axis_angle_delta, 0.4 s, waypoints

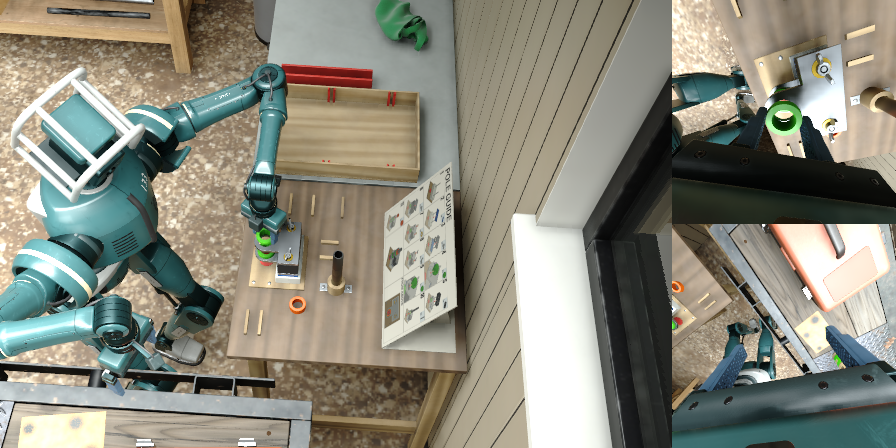R 342 -338 411, 0 0 -100, 0 -100 0, 110. L 359 188 141, 0 0 -100, 99 -17 0, 47. Base. Camera 895 -753 1871, -18 51 -84, 92 39 4

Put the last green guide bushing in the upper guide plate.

right position: 0.0 0.0 0.0
left position: 0.0 0.0 -1.2; rotation: -0.23 -0.10 -0.97 0.9; gripper: 3.5
base: 0.0 0.0 0.0
